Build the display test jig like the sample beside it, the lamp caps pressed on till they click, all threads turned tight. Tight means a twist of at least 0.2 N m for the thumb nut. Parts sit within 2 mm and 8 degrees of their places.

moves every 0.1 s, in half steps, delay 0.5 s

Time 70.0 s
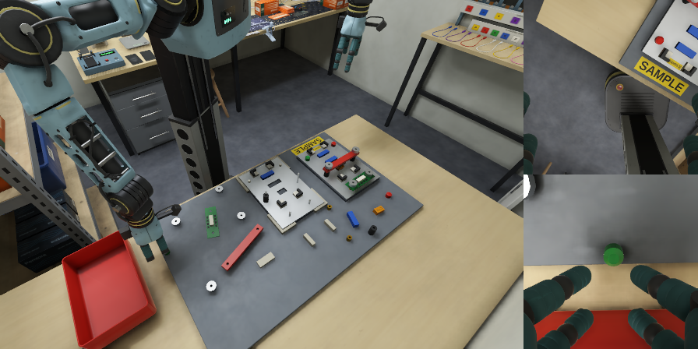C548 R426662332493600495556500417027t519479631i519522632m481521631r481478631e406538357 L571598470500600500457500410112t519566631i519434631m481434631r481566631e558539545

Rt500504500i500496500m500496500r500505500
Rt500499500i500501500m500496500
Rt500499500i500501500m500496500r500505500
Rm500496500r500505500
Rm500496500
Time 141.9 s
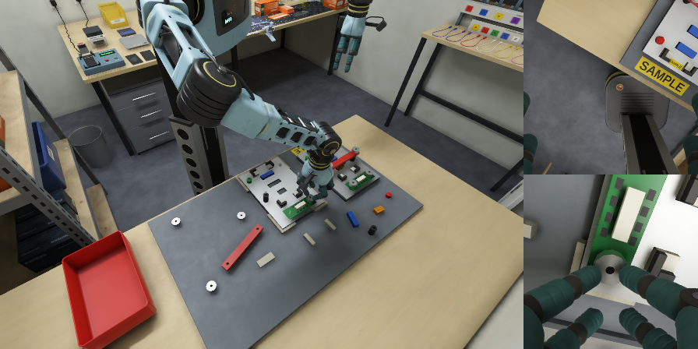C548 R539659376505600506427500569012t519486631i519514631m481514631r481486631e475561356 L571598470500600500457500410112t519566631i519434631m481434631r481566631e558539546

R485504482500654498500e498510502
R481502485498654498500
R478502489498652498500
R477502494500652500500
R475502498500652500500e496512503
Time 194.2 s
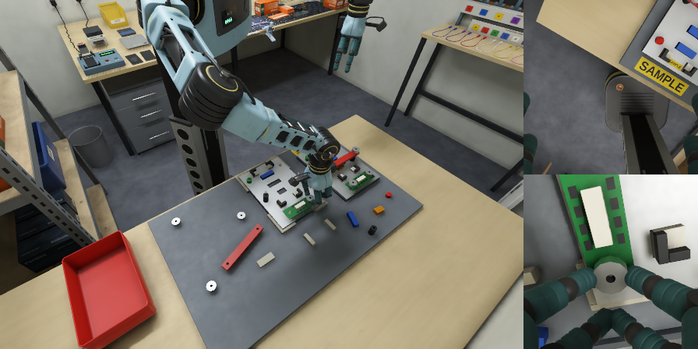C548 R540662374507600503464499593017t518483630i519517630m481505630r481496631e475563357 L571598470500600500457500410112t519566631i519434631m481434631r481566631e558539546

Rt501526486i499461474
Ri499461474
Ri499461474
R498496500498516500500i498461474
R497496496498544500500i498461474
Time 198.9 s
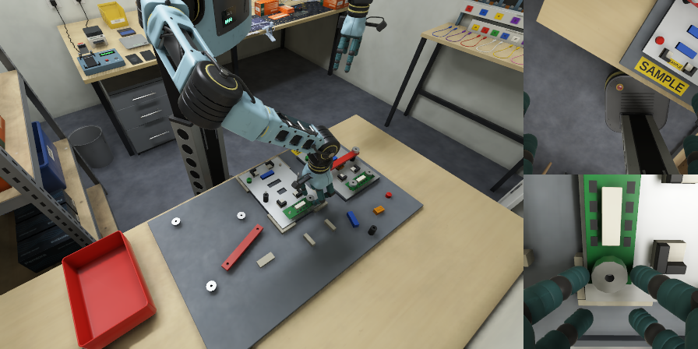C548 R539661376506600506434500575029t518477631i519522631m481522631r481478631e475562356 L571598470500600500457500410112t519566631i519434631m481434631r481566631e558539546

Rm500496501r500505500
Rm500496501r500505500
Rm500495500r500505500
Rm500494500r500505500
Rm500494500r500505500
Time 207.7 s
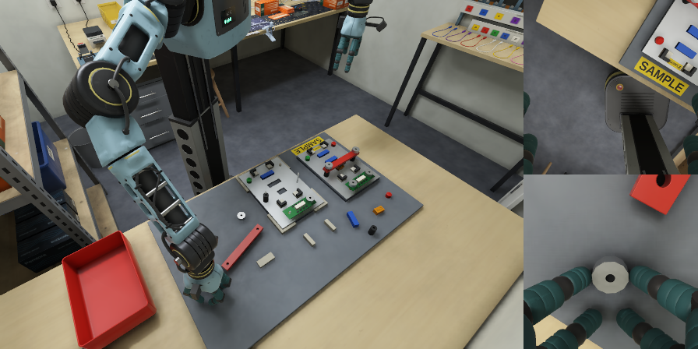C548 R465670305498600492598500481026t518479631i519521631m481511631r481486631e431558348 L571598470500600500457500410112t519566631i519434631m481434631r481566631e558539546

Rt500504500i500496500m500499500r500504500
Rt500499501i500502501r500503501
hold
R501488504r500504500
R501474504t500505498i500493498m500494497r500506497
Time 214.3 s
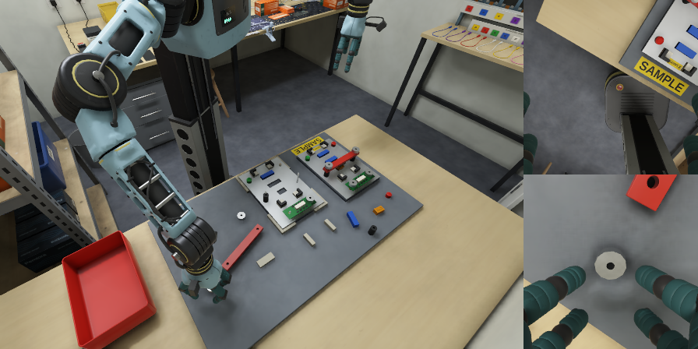C548 R465665305498600492598500481035t519475631i519525631m481526631r481474631e428555349 L571598470500600500457500410112t519566631i519434631m481434631r481566631e558539546

Rt500499500i500501500m500495500r500505500
Ri500501500m500495500r500505500
Rm500495500r500505500
Rm500495500r500505500
Rm500495500r500505500
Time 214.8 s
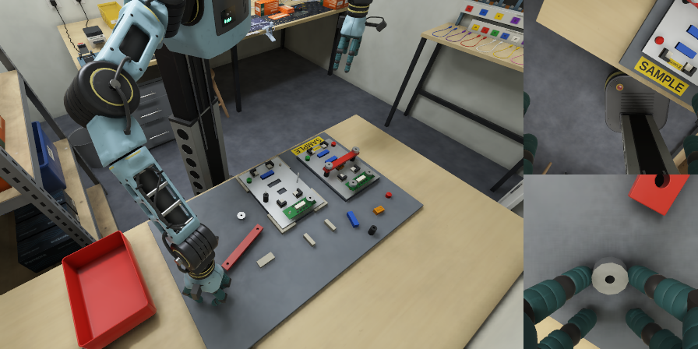C548 R465670305498600492598500481023t519480631i519519631m481519631r481482631e432558348 L571598470500600500457500410112t519566631i519434631m481434631r481566631e558539546

Rm500495500r500505500
Rm500495500r500505500
Rm500495500r500505500
Rt500501500i500497499m500499499r500501499
Rt500507498i500488496m500491495r500509495
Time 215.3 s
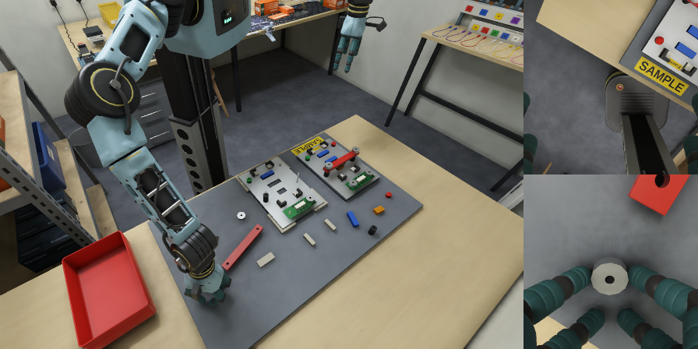C548 R465670305498600492598500481025t519479631i519520631m481512631r481488631e432558348 L571598470500600500457500410112t519566631i519434631m481434631r481566631e558539546

Rt500504500i500495500m500497500r500503500
Rt500502500i500497499m500497499r500503499
Rt500507498i500489496m500489495r500511495
Rt500513495i500479491m500480489r500520489
R501490504t500515493i500476489m500477486r500523486
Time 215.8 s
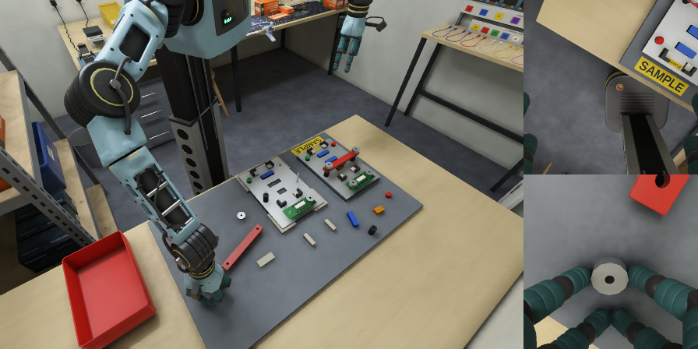C548 R465670305498600492598500481024t519479631i519519631m481507631r481493631e432558348 L571598470500600500457500410112t519566631i519434631m481434631r481566631e558539546

R501474504t500515494
R515448518
R538422538m500478487
R569418568
R598440592
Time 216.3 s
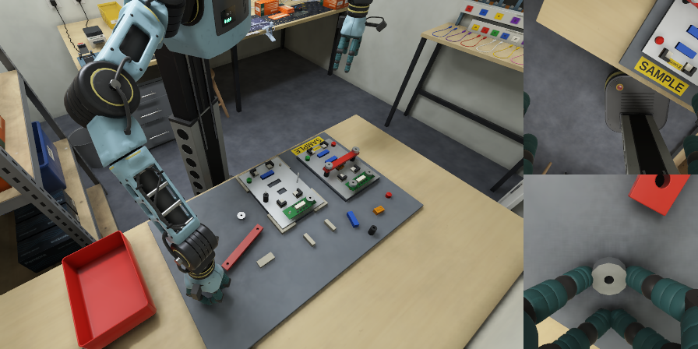C548 R465670305498600492598500481019t519482630i519517631m481505630r481495630e432558348 L571598470500600500457500410112t519566631i519434631m481434631r481566631e558539546

R617466611
R628486619
R631494623
R631498623e588524490
R629498623
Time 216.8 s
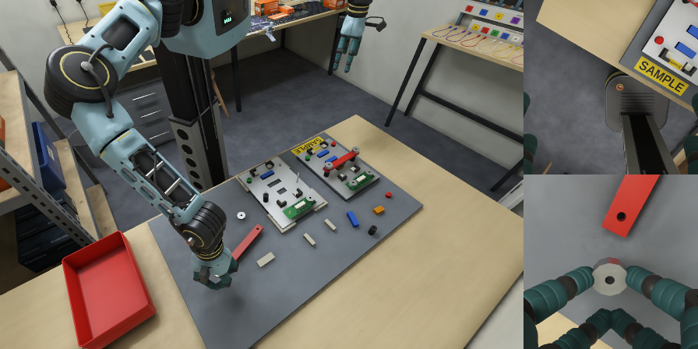C548 R472658312498600491598500481018t519482630i519517631m481505630r481495630e426552349 L571598470500600500457500410112t519566631i519434631m481434631r481566631e558539546

R627498622
R612502610
R589510587
R560514559
R529514532
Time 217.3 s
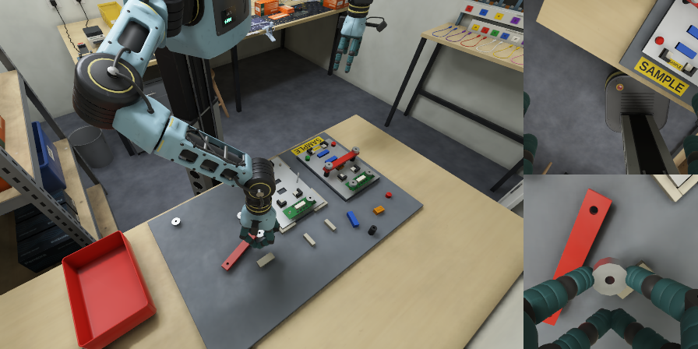C548 R496656335498600491598500481018t519482630i519517631m481505630r481495630e436555347 L571598470500600500457500410112t519566631i519434631m481434631r481566631e558539545

R510510513
hold
hold
hold
hold
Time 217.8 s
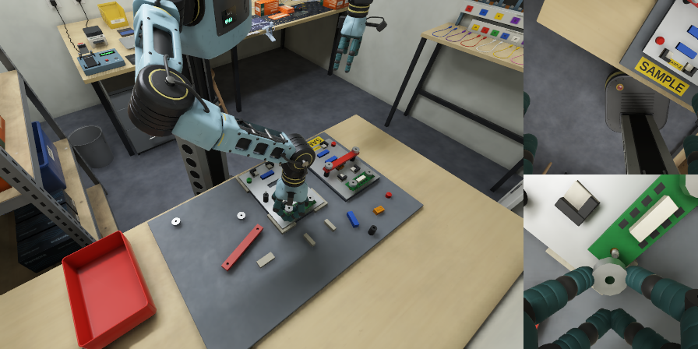C548 R518657356498600491598501481018t519482630i519517631m481505630r481495630e455561349 L571598470500600500457500410112t519566631i519434631m481434631r481566631e558539546

hold
hold
R496498501
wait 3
R498502500
R498504500
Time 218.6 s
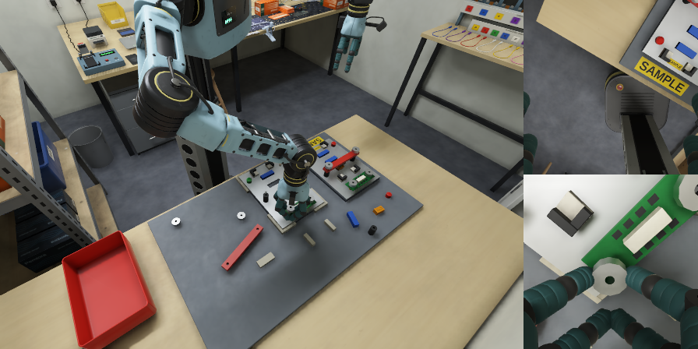C548 R519659357498600492598500481018t519482630i519517631m481505630r481495630e457562350 L571598470500600500457500410112t519566631i519434631m481434631r481566631e558539546

R498508500
R498508500
R498508502
R498508502
R498506502
R498506502
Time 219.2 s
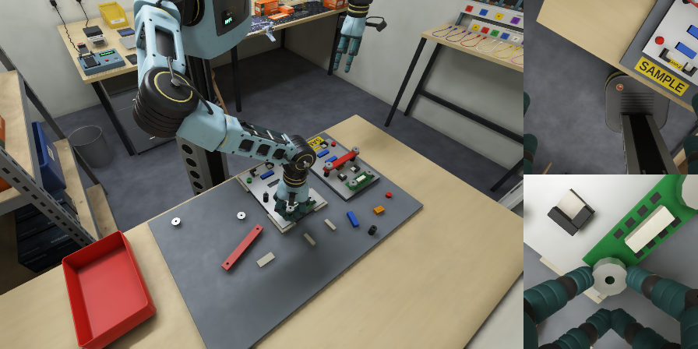C548 R519659357498600492598500481018t519482630i519517631m481505630r481495630e456562350 L571598470500600500457500410112t519566631i519434631m481434631r481566631e558539546

hold
hold
R490500504500548500500t500513496i500478490m500479488r500521488e506500501
R485500506498596500500t500511497i500480491m500482490r500519490e502502502
R481500511498632500500t500509497i500482492m500483491r500517491e503508504
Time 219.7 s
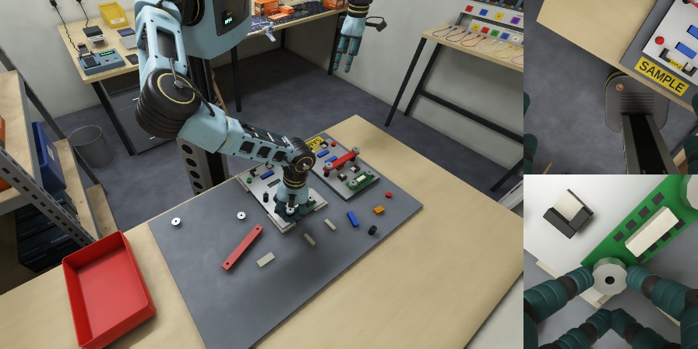C548 R519661357498600492598500481018t519482630i519517631m481505630r481495630e457563350 L571598470500600500457500410112t519566631i519434631m481434631r481566631e558539546

R482500515498644500500t500509497i500483493m500485492r500516492e501512504
R485500519500648500500i500484494m500486493r500515493e501514504
R489500520500650500500t500508498i500485494r500514493e496510503
R493500521500650500500m500487494
R497500521500642500500t500506498i500489496m500490495r500510495
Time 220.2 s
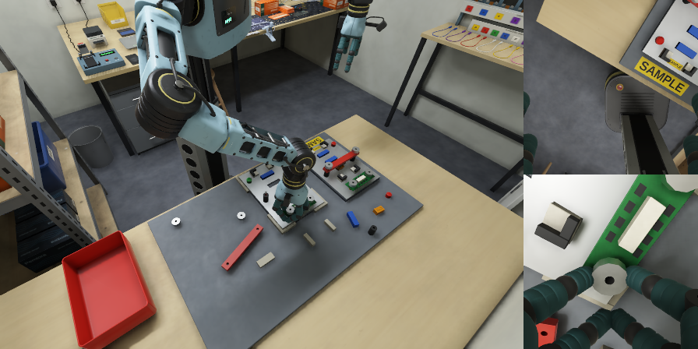C548 R518661357496600492587500452019t519482630i519517631m481505630r481495630e457563350 L571598470500600500457500410112t519566631i519434631m481434631r481566631e558539546

R499498516500602500500t500502499i500496499m500496498r500504498
R500494510t500499500i500501500m500501500r500499500
R499492506t500497500i500504500m500503500r500497500
R498490502500506500500t500495500i500505500m500505500r500495500
R498486502t500493500i500507500m500514500r500485500
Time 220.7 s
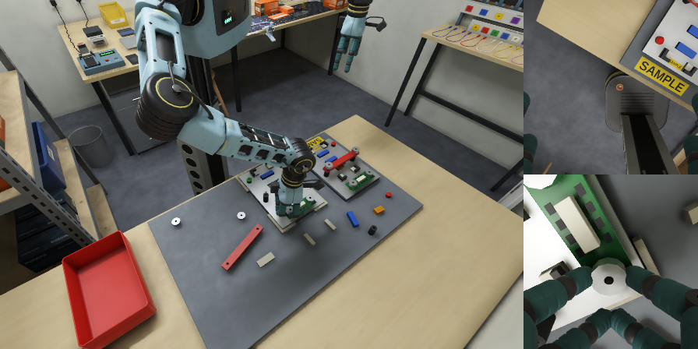C548 R515661361491600500500500400019t518481631i519516630m481506631r481495631e456565351 L571598470500600500457500410112t519566631i519434631m481434631r481566631e558539546

R498480500500492500500t500497500i500504500m500514500
R497478494500452500500t500502500i500501500
R498482488500408500500t500506500i500495500m500497500r500503500e503484495
R499488482500374500500t500511500i500490500m500495500r500505500e508486497
R503492479500360500500t500504500i500496500m500495500e508486497
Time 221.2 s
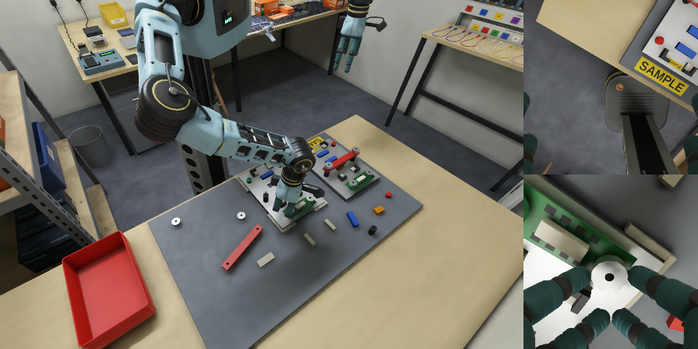C548 R515660363491600503466500406027t518477631i519521631m481509631r481491631e455566351 L571598470500600500457500410112t519566631i519434631m481434631r481566631e558539546

R505496481500356500500t500504500i500495500m500497500r500503500e508490499
R508498485500354500500m500497499r500503499e508492499
R514498488500354500500t500504499i500493498m500493498r500508498e506492499
R517500489500354500500t500501500i500499499m500498499r500502499e508492499
R519500493500354500500t500503499i500494498m500494498r500506498e506492499
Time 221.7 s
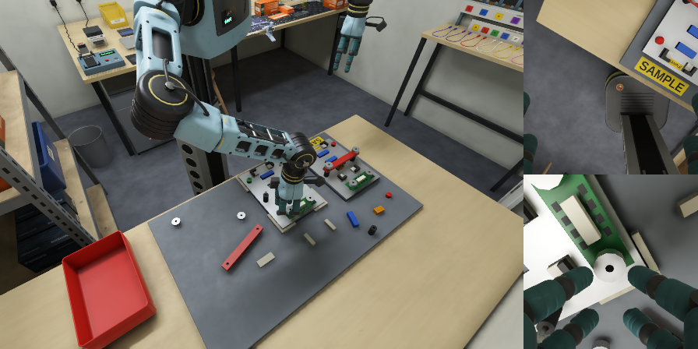C548 R515657360491600498517500401020t518482631i519518631m481516631r481484631e455563350 L571598470500600500457500410112t519566631i519434631m481434631r481566631e558539546

R520498497500354500500t500500501i500500501m500501500r500499500e506492499
R519498503500354500500t500503499i500495499m500496499r500504499e510494500
R519498507500354500500t500498501i500503502m500504502r500496502e510494500
R516500512500354500500t500500501i500502501e510496500
R515498516500352500500e506492499
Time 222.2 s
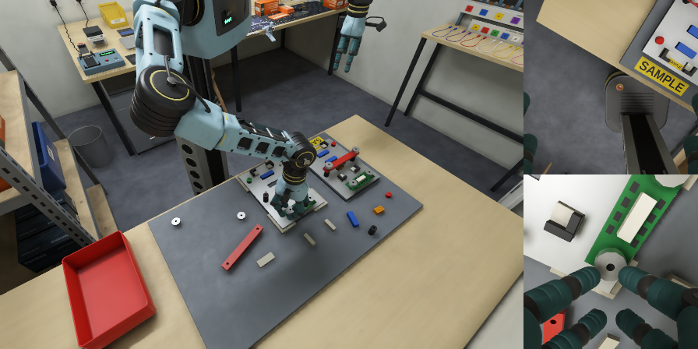C548 R518657357497600492594500467012t518485630i519513630m481512630r481489630e456561349 L571598470500600500457500410112t519566631i519434631m481434631r481566631e558539546

R511498519500352500500e504494499
R507498521500354500500r500499500e510494500
R503498522500354500500
R499500522500354500500
R496502523500354500500
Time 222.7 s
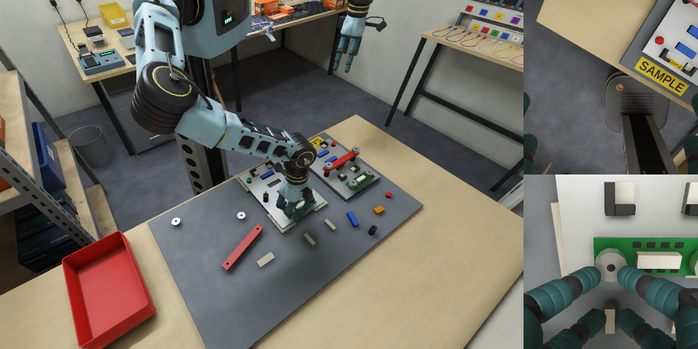C548 R522657358505600494575500566012t518485631i519513631m481513631r481488631e457559349 L571598470500600500457500410112t519566631i519434631m481434631r481566631e558539546

R491506520500370500500
R495510509500448500500e509502503
R501512496500540500500e509504503
R504510485500608500500e507508503
R503506479500640498500e500508502
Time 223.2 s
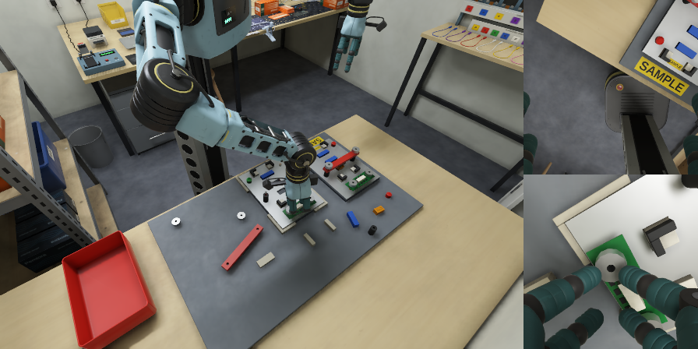C548 R524657362508600502479500598012t518486632i519513631m481514631r481486631e457558349 L571598470500600500457500410112t519566631i519434631m481434631r481566631e558539546

R497506478500650498500e500510502
R493506479500652498500t501500500
R489506480500652500500i500501501
R485506482500652500500
R481506485498652500500
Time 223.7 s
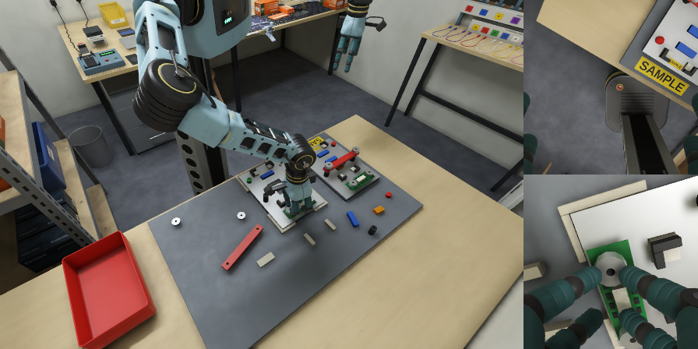C548 R524658362508600502477500597011t518486631i519513631m481514631r481486631e458558349 L571598470500600500457500410112t519566631i519434631m481434631r481566631e558539546

R478506489498652500500e498510502
R475506494498654500500t500500499i500502501e500508502
R476506500498654500500e500508502
R474504504498654500500e498510502
R477504508498652500500e496512503
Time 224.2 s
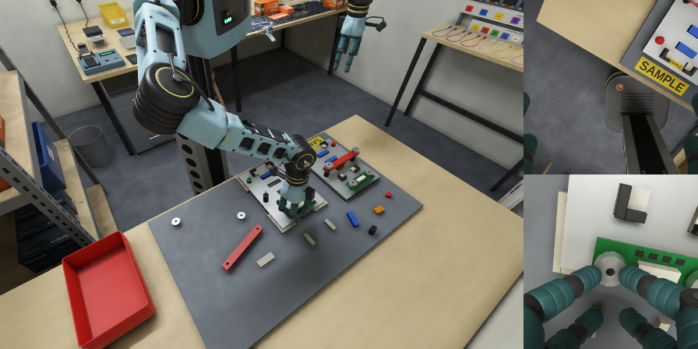C548 R523658358505600494575500566011t519486631i519513631m481514631r481486631e457560349 L571598470500600500457500410112t519566631i519434631m481434631r481566631e558539546

R478504512498652500500i500503502e496510503
R480504515498652500500t500500501
R485504519498652502500
R489506520498652502500
R493506521500654502500
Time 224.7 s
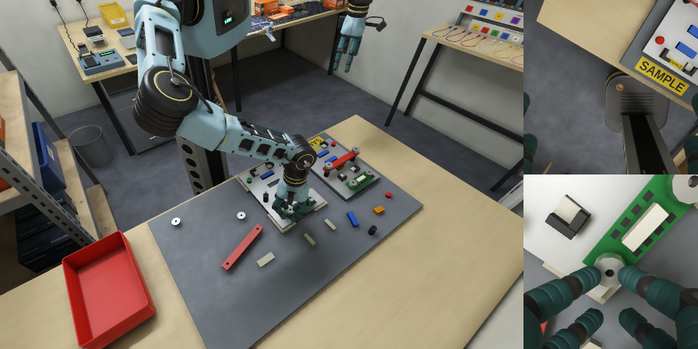C548 R518658357497600493593500463011t519486630i519513630m481514631r481486631e457562350 L571598470500600500457500410112t519566631i519434631m481434631r481566631e558539546

R499506522500654502500i500503502e501512504
R503506522500652502500e503510504
R507506519500644502500i500504502e503510504
R504506514500604502500
R501506508500558500500i500504501
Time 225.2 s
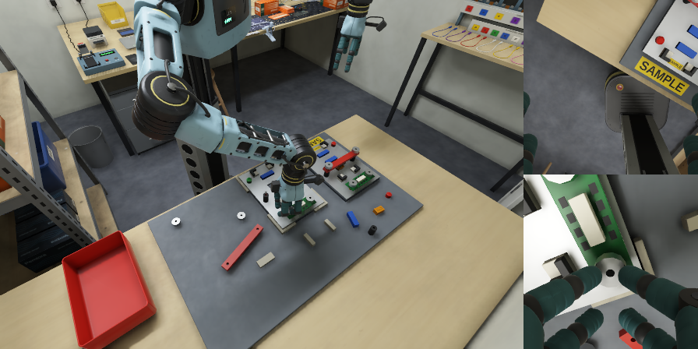C548 R515658361492600499510500401011t519486631i519513631m481514631r481486631e455564350 L571598470500600500457500410112t519566631i519434631m481434631r481566631e558539546

hold
hold
Rt500499501
hold
R494500499502474502500t500496501i500506502m500502500r500498500
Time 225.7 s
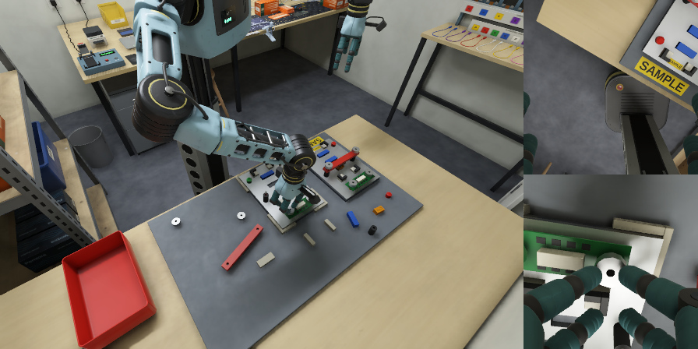C548 R517658364494600506425500434011t519486631i519513631m481514631r481486631e454566350 L571598470500600500457500410112t519566631i519434631m481434631r481566631e558539546

R489490494502428502500
R486486488500386502500i500507501
R487488484500362500500i500503500e508486497
R493492481500354500500t500501499i500498499
R497496480500350500500i500496499
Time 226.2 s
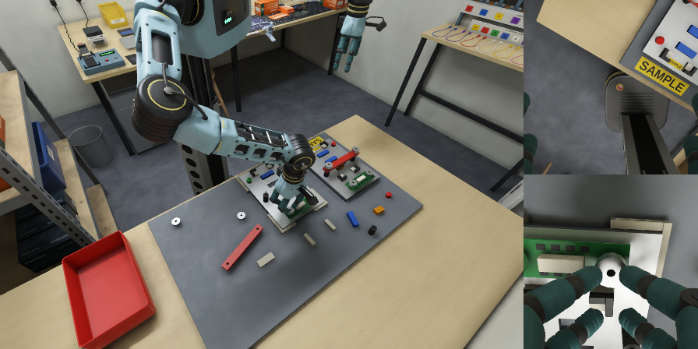C548 R517658365495600506422500438011t519487631i519514631m481514631r481486631e454566350 L571598470500600500457500410112t519566631i519434631m481434631r481566631e558539546

R503498479500350500500
R505498481500350500500
R509498482500350500500e512490498
R514498486500348500500e512488498
R517498489500348500500e512488498
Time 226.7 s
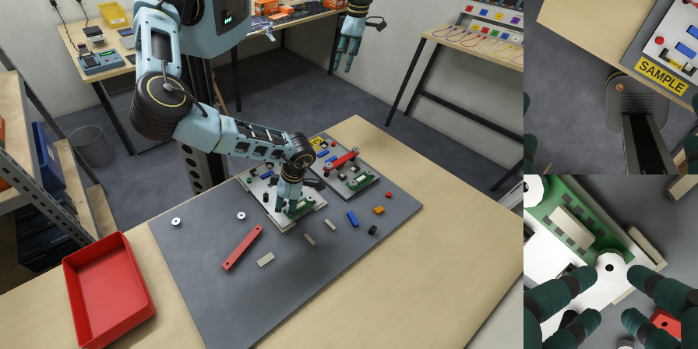C548 R515657361491600500495500400019t519483631i519519632m481516631r481484631e454564350 L571598470500600500457500410112t519566631i519434631m481434631r481566631e558539546

R519498495500350500500e508490499
R520500499500350500500e508490499
R521500503500350500500
R519500507500350500500
R518498511500350500500
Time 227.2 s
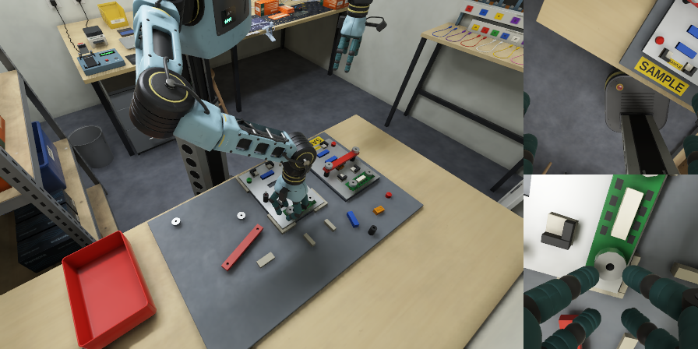C548 R517657357496600493587500450016t519484631i519516631m481516631r481484631e455562349 L571598470500600500457500410112t519566631i519434631m481434631r481566631e558539546

R515498516500350500500t500502500i500496499m500496499r500504499
R509498521500348500500t500505498i500491497m500491497r500509497e506490499
R506498523500348498500t500501500i500496499m500497499r500503499e508490499
R502498524500348498500t500504499i500493498m500493498r500507498e506490499
R498502523500350500500t500499501i500503501m500504501r500496501e508494501
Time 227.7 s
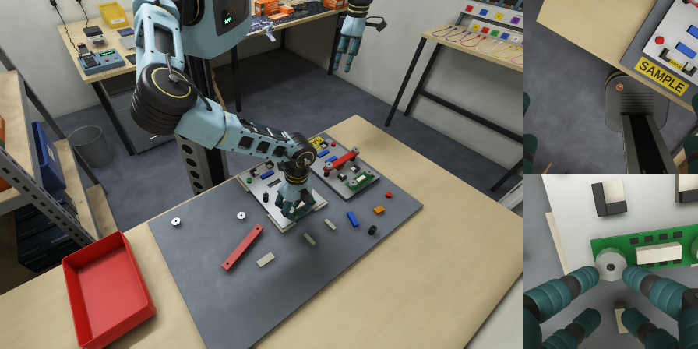C548 R522657357504600493584500554016t519484631i519516631m481516631r481484631e456560349 L571598470500600500457500410112t519566631i519434631m481434631r481566631e558539546

R493506521500350500500t500499501e511498502
R494510513500402500500r500495502
R498512502500494500500i500503501
R503510491500578500500m500501501
R503506483500626500500
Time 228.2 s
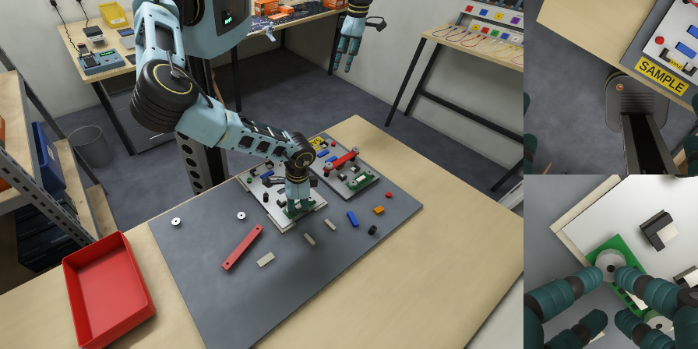C548 R524657362508600501491500600006t519488630i519510630m481510629r481491629e457558349 L571598470500600500457500410112t519566631i519434631m481434631r481566631e558539546

R501504480500646498500e502510502
R497504478500652498500i500502501e498506500
R491504479498652500500e502508502
R487504482498652500500e498510502
R483504484498654500500i500503502e498510502
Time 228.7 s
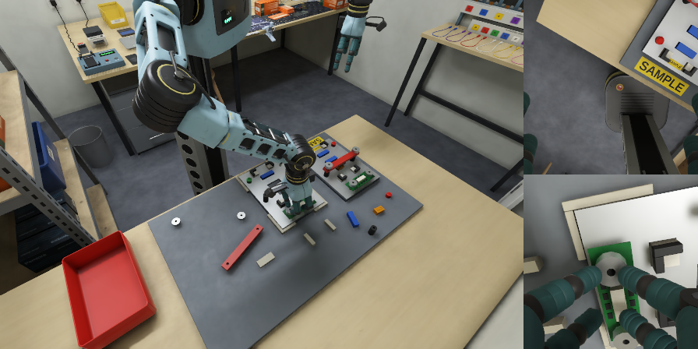C548 R524658363507600503467500594010t519486631i519513630m481514631r481486631e458559349 L571598470500600500457500410112t519566631i519434631m481434631r481566631e558539546

R480504487498654498500e498510502
R476504492498654498500i500504502e498510502
R477504496498652500500
R476504500498652500500
R477504506498652500500i500505502
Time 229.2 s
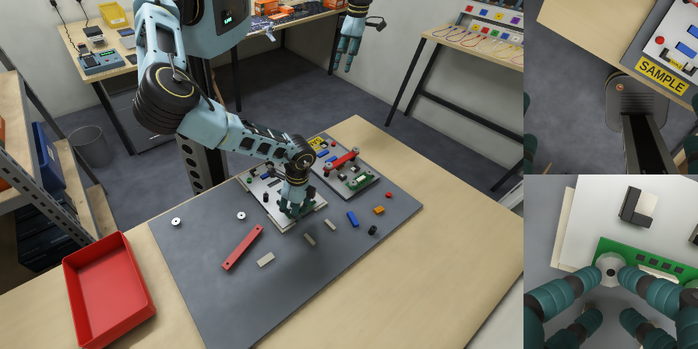C548 R523659359506600495559500581010t518486631i519513630m481514631r481486631e457560349 L571598470500600500457500410112t519566631i519434631m481434631r481566631e558539546

R477504510498654500500e496510503
R480504513498654500500e498508502
R484504517498654500500i500506502
R487504518500652502500
R493504519500652502500
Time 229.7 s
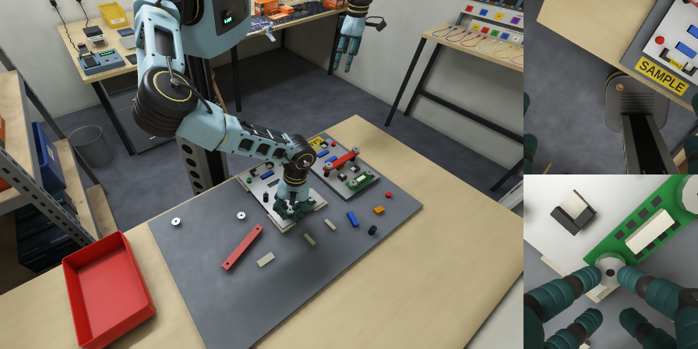C548 R518658357497600492597500474010t518486631i519512630m481514631r481486631e456562350 L571598470500600500457500410112t519566631i519434631m481434631r481566631e558539546

R497506521500652502500
R501506520498654502500i500506503e499510504
R505504519500654502500i500507503e498508502
R502500514500602502500t500498500i500509503m500502500r500498500
R494492501500508502500t501497500i500509502
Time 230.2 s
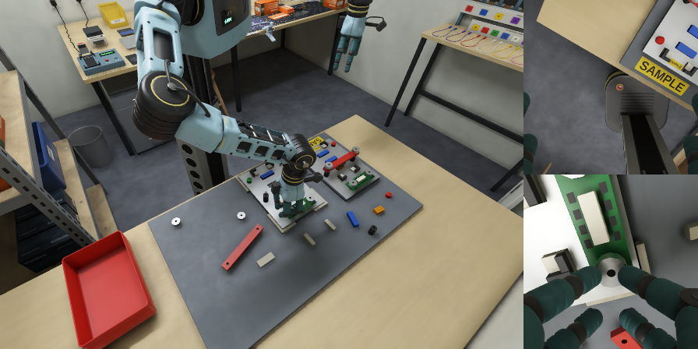C548 R515658361492600498521500402011t518486631i519513631m481514631r481486631e455564350 L571598470500600500457500410112t519566631i519434631m481434631r481566631e558539546

R489488492500424500500t500498500i500510502
R489488483500374500500i500504500
R491492481500356500500i500497499e508486497
R497496480500350500500i500494498e512486498
R503498479500350500500
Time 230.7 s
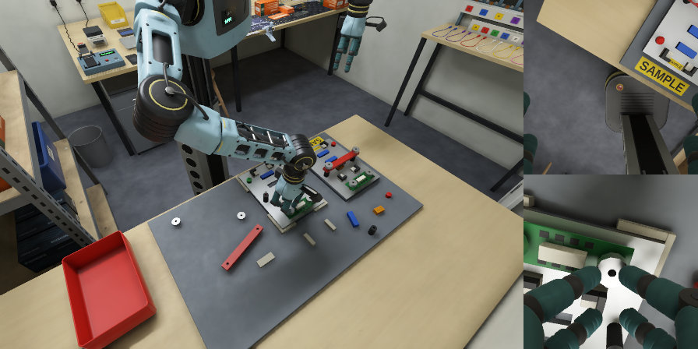C548 R516658364493600506433500425013t518485631i519515632m481515631r481485631e454566350 L571598470500600500457500410112t519566631i519434631m481434631r481566631e558539546

R507498481500350500500
R510498484500350502500
R514498486500350500500
R517500491500350500500e510490498
R519500495500350500500e510488498
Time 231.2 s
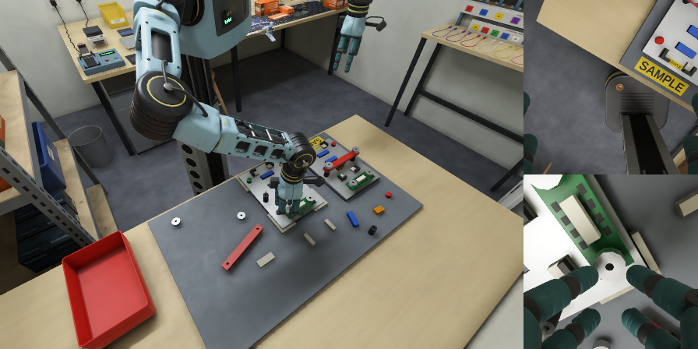C548 R515657360492600498517500401018t519484631i519518632m481516631r481484631e454564350 L571598470500600500457500410112t519566631i519434631m481434631r481566631e558539546

R520498499500348500500e510488498
R519498503500348500500e508490499
R519498507500350500500
R516500512500350500500
R515498516500350500500t500503499i500497499m500496499r500504499
